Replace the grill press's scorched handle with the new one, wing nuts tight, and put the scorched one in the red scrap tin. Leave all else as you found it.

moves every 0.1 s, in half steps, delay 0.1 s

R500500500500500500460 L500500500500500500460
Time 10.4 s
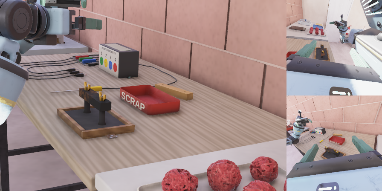C516 R468530500542514590591492459110e423590424 L446527602518507402402498481110e383580664

R506502502502498504460 L502500498502496502460
R514506504508496510460 L506498496506490508460
R528514513515492524460 L512498494514480516460
R546522521523488539500 L520502494523468525471
R557530543525480549500 L528506503527456531500
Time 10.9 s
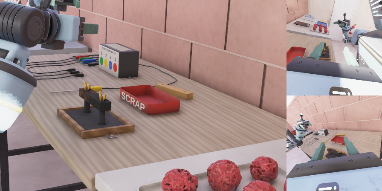C516 R474532503534511593593512465050e424591424 L449528601531520407406489467050e381573668

R556534567523472555500 L534514515529448533500
R546530581517472550500e546452493 L531522529527448531500
R530522581509474540500e550444493 L525526535521454525500
R516516576503476532500 L521526537518460518500
R510512574501478526500 L519528538516462516500
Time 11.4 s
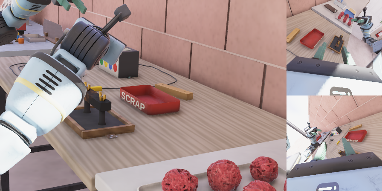C516 R484539521508507599585551489050e433582424 L456533607556548432432481430050e377559675

R504510572497480522500 L517534544514462514500
R498508572494480520500 L517538546514462512500
R494506572494480520500 L515538548514462512500
R486506580490478520500 L515544556516460512500
R478508588486476518500 L514554568516454512500
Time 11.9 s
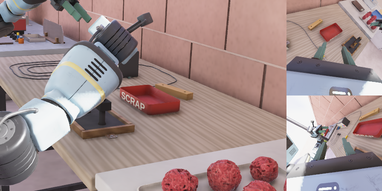C516 R485542540487511599573568502050e449573431 L461542619568563462463485408050e373554677

R472508595480474516500 L512560576516450510500
R462514605472472515500 L508560578516448508500
R449518611462472513500 L504556576516450506500
R437526609450474509500 L501540556512464502500
R432534598442478503500 L499524534508478500500
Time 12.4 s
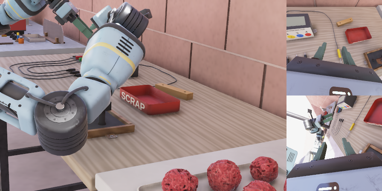C516 R474545568460533586562578499050e469571458 L463557639571571504508497400050e370554679

R438544577434486492500 L500510516504490500500
R451550551430494484500 L500502504502496502500
R469552521430504478500 L500500500
R488552498433512474500
R507548476435518470500
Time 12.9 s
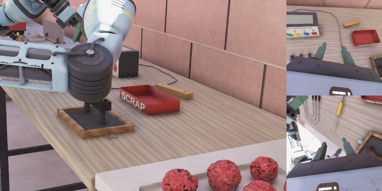C516 R461560582465584542571553454050e478549489 L463559642570571511516500401050e370554679

R519540460439522467500
R529528451447526465500e496438518
R531518449457524467500e494428506
R525510461471518477500e492436496 Le502502500
R517508472480512486500e494458494
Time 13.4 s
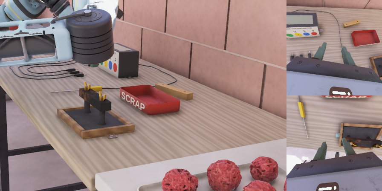C516 R468567571495600506568507427050e478534494 L463560642570571511515500401050e369554679

R510498488e494470498
Re498490500
hold
R498498500500500500500
R498504500
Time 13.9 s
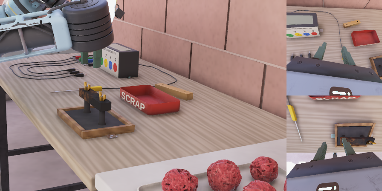C516 R469567569500600500565500424050e477528493 L463559642570571511515500401050e370554679

hold
hold
B501500496
B504499483
B508498465
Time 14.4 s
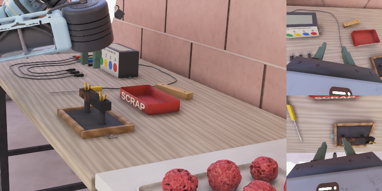C516 R470567567500600500564500423050e477528491 L465559640570571510513500401050e373554678

B512497449
B514497439
B514497436
B513497440
B511497450
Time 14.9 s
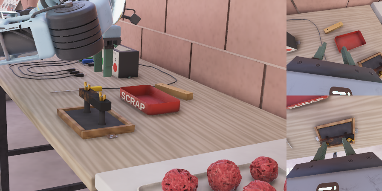C516 R481567542500600500545500411050e471528467 L493559614570571494492500400050e410554672

B508498466
B504499483
hold
hold
hold
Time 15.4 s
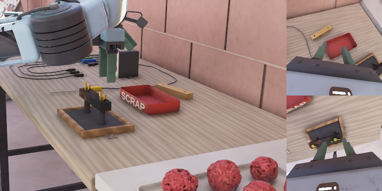C516 R483567534500600500540500408050e468528459 L499559605570571490486500401050e421554668

hold
hold
hold
E501500
E514500
E540500
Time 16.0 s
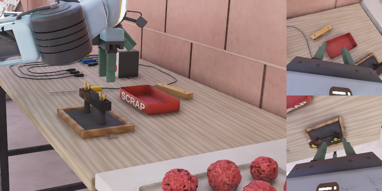C516 R483567534500600500540500408050e468528460 L499559606570571490486500401050e421554668

E570500
E587500
E582500
E556500
hold
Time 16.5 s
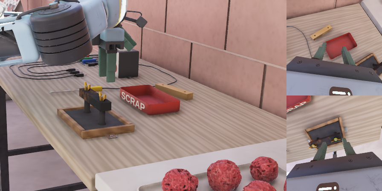C516 R483567534500600500540500408050e468528460 L499559606570571490486500401050e421554668

hold
hold
hold
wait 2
R495512495
R491526493
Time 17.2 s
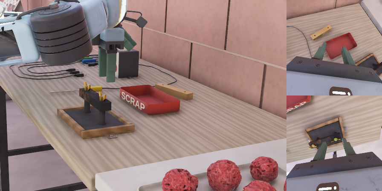C516 R483568534500600500540500408050e468529459 L499559606570571490486500401050e421554668

R489542490
R491550493
R495546495
R498532498
R498516500
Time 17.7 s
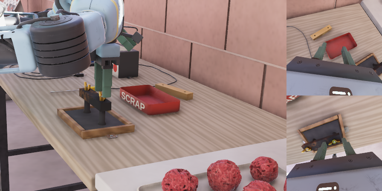C516 R481578532500600500540500408050e469535456 L499559606570571490486500401050e421554668

R500506500
hold
hold
R500500500500500500460
R500500500500500500460
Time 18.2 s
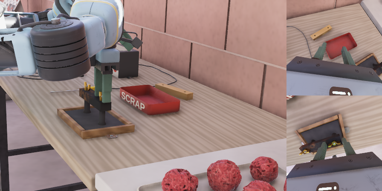C516 R481580532500600500540500408050e469535456 L499559606570571490486500401050e421554668

R500500500500500500460
R500500500500500500490
R500500500500492500490
R500500500500454500490
R500500500500414500500
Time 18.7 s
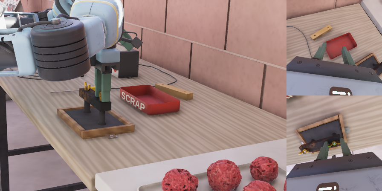C516 R481580532500600500545500411037e469535456 L499559606570571490486500401050e421554668

R500500500500396500500
R500500500500396500500
R500500500500414500500e500498500
R500500500500436500500
R500500500500466500500
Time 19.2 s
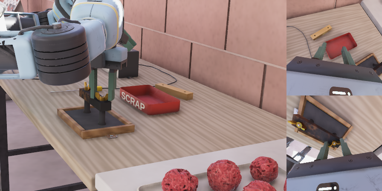C516 R481580532500600500597500475037e469537456 L499559606570571490486500401050e421555668

R500500500500488500500
hold
hold
R500500500500500500513
hold
hold
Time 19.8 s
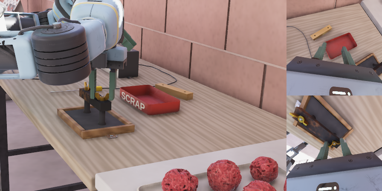C516 R481580532500600500599500485037e469537456 L499559606570571490486500401050e421555668

hold
R502500502
R506500515
R512500528
R519500519
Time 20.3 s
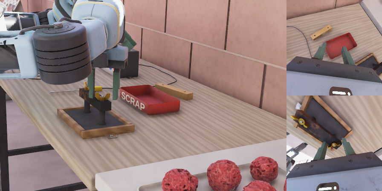C516 R482580534500600500599500485050e469537458 L499559605570571490486500401050e421555668

R524500500
R512500476
R496500461
R497500457
R506500460
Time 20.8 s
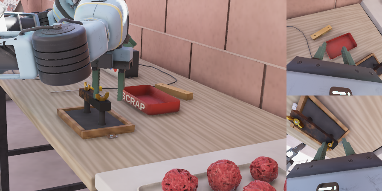C516 R484580530500600500599500485050e469537457 L499559606570571490486500401050e421555668

R521500471
R533500485
R534500503
R529500519
R521500538
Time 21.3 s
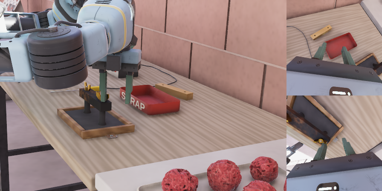C516 R491580527499600500599501485050e468538454 L499559605570571490486500401050e421555668

R509500548
R495498546
R481498531
R470500514
R462500498
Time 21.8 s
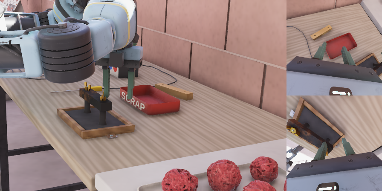C516 R490579535500600500599500485049e470537462 L499559606570571490486500401050e421555668

R467500479
R478500462
R493500454
R506500458
R523500471
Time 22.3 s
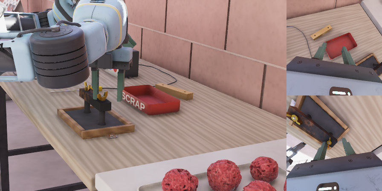C516 R485579527500600500599500485050e468538453 L499559606570571490486500401050e421555668

R534500487
R534500503
R529500519
R519500535e509492534
R507500550e510490542
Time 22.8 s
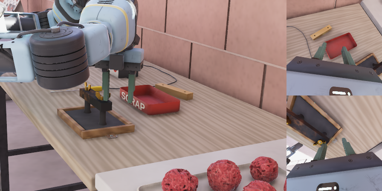C516 R492579528499600500599501486050e469538455 L499559605570571490486500401050e421555668

R493500545
R481500530
R468502511
R464500498
R469500477
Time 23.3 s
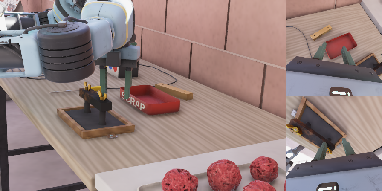C516 R487579535500600500599500486049e470537461 L499559606570571490486500401050e421554668

R480498460
R493498454
R508500459
R524500473
R534500489
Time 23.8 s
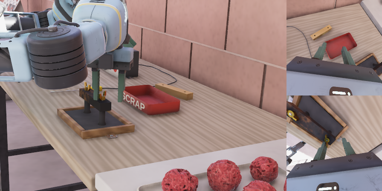C516 R486579526500600500599501485051e468538452 L499559605570571490486500401050e421554668

R534500505
R529500519
R519500537
R507500550
R491500545
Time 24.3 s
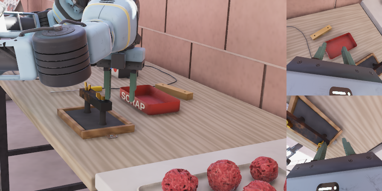C516 R492579530499600500599501486050e469538457 L499559605570571490486500401050e421554668

R477498529
R468498509
R464498496
R469500477
R480500458
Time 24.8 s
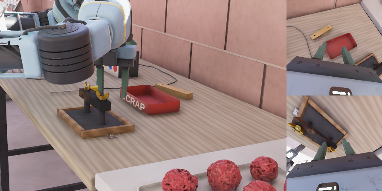C516 R486579535500600500599500486049e470537461 L499559606570571490486500401050e421554668

R493500454e488496458
R508500459
R524500473
R536500489
R536500505
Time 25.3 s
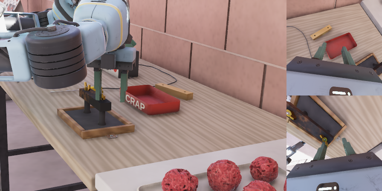C516 R487579526499600500599501485051e468537452 L499559606570571490486500401050e421555668

R529500521
R517500537
R505500547
R489500545
R475500531
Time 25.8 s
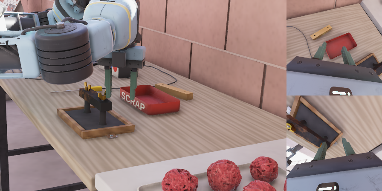C516 R492579533500600500599500486050e470537459 L499559605570571490486500401050e421555668

R464500509
R460500498
R464500498
R469500501
R479500489
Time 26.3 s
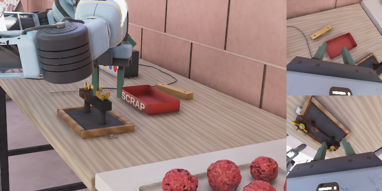C516 R483579535500600500599500485050e470537460 L499559606570571490486500401050e421555668

R490500476
R495500479
hold
hold
hold
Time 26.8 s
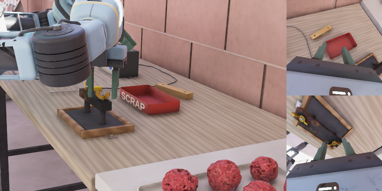C516 R481579532500600500599500485050e469538456 L499559606570571490486500401050e421555668

hold
R500500500500500500460
R500500500500500500460
R500500500500500500460
R500500500500500500462
hold
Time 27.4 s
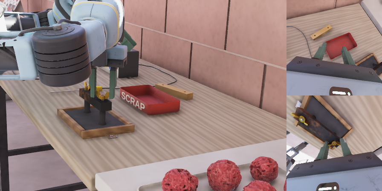C516 R481579532500600500599500485037e469538457 L499559606570571490486500401050e421555668

R500494500
R500490500
R500488500
R500488500
R500488500
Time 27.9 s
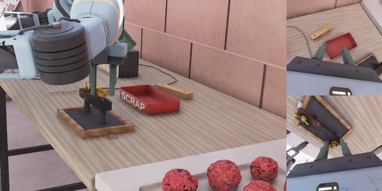C516 R481576532500600500599500485037e469536457 L499559606570571490486500401050e421555668

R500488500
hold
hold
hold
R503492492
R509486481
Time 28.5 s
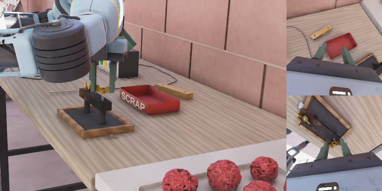C516 R481575532500600500599500485037e469536457 L499559606570571490486500401050e421555668

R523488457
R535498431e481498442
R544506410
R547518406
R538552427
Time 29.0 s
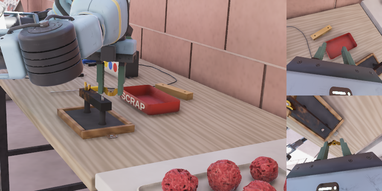C516 R488573518500600500599500485037e465535446 L499559606570571490486500401050e421554668

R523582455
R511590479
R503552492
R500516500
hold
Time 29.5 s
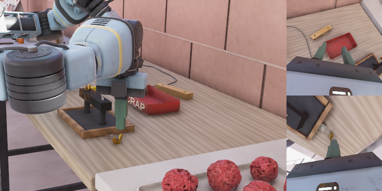C516 R494590507499600500599501485000e461544437 L499559606570571490486500401050e421554668

R500498500500500500540
R500488500500504500540
R500474500500510500540
R500448502500522500534
R497424506500534500500
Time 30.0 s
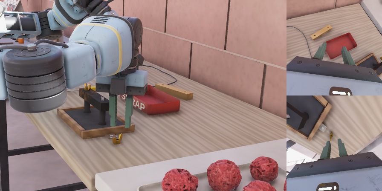C516 R494586507500600500598500480038e461542437 L499559606570571490486500401050e421554668

R483420530500544500500
R469434560500552500500e518450543
R457462584500554500500e518446555
R451486598500550500500e522456570
R448500603500548500500
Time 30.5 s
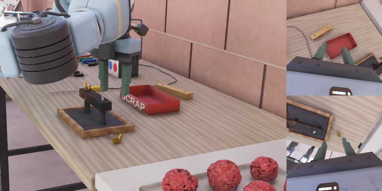C516 R487570520500600500580500440050e466530450 L499559606570571490486500401050e420554668

R448500603500546500500
R448500601502546500500
R448500601502546500500
R454506586500540502500
R463516569500532502500
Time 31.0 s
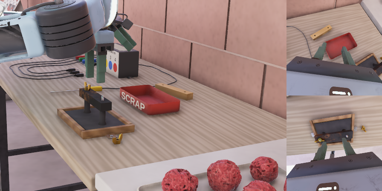C516 R474570545500600500552500414050e470526469 L499559606570571490486500401050e421554668

R479528541502520500500e501500533
R494534515e502510512
R500532500e504518501
R500528498500500500500e503512496
R500518500e501504496
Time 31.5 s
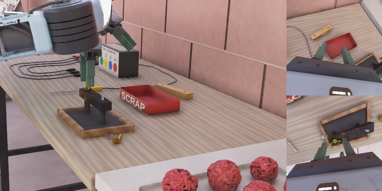C516 R469578555500600500538500407050e471528477 L499559605570571490486500401050e421554668

Re500502498
hold
hold
R500502498500500500460
R500500498500500500460
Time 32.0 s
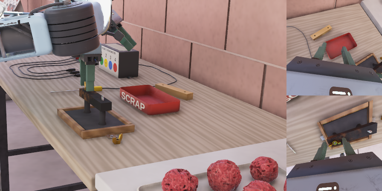C516 R469580555500600500538500407050e471528477 L499559606570571490486500401050e421554668

R500500500500500500460
hold
R500500502500496500500
R500500500500464500500
R500500498500422500500
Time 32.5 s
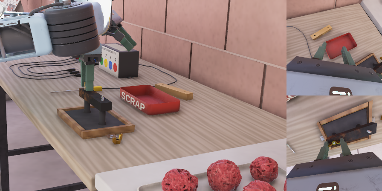C516 R469580554500600500538500408037e471529477 L499559605570571490486500401050e421554668

R502500498500396500500
R502500498500392500500
R500500500500408500500
R500500500500432500500
R500500500500462500500
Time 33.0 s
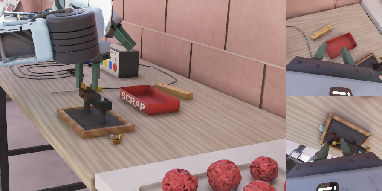C516 R469580554500600500596500472037e471533477 L499559606570571490486500401050e421554668

R500500500500486500500
hold
hold
R500500500500500500513
hold
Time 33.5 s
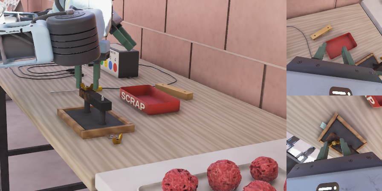C516 R469580554500600500598500483037e471533477 L499559606570571490486500401050e421554668

hold
hold
R499500494
R493500479
R484500473
R476500486
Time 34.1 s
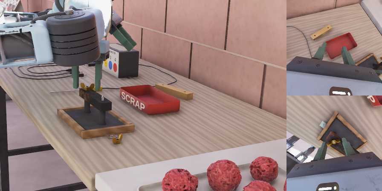C516 R468580552500600500598500483050e471533474 L499559606570571490486500401050e421554668

R479500507
R493500529
R506500541
R503500543
R492500537
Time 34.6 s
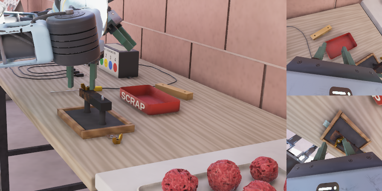C516 R465580555500600500598500482050e471533479 L499559605570571490486500401050e421554668

R474500524
R464498509
R465498493
R473500478500500500500
R484500459e502494462
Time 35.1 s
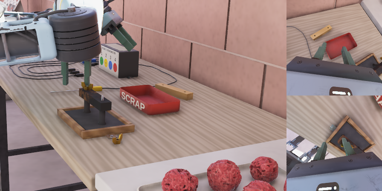C516 R459579560500600500599500483050e471532483 L499559606570571490486500401050e421554668

R495500453
R510500459
R524500475
R534500491
R536500505
